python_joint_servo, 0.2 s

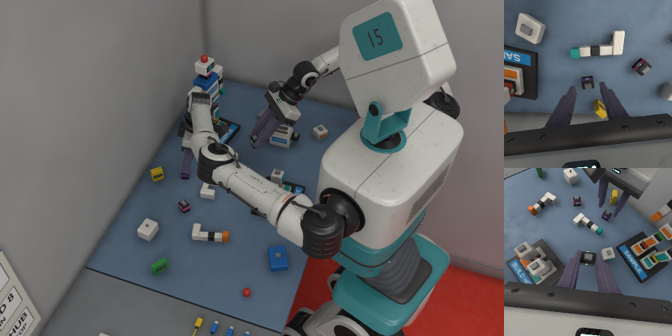R joints 104 44 -119 109 -85 33 -2, 497 -67 143, 26 53 -81, 90 -44 0, 29. L joints 87 3 -107 44 -92 73 -102, 639 95 67, 17 12 -98, -57 82 0, 50. Torso joints 334. Base. Camera -293 857 1389, 43 -50 -75, -75 -66 1
right.servo_j([1.818, 0.761, -2.069, 1.908, -1.485, 0.578, -0.034])
right.gripper.move(0.029)
left.servo_j([1.524, 0.051, -1.870, 0.773, -1.597, 1.281, -1.777])
left.gripper.move(0.050)
torso.move(0.334)
base.move(0.000, 0.000, 0.000)

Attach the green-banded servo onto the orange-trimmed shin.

right.servo_j([1.783, 0.759, -2.012, 1.920, -1.369, 0.626, -0.254])
right.gripper.move(0.020)
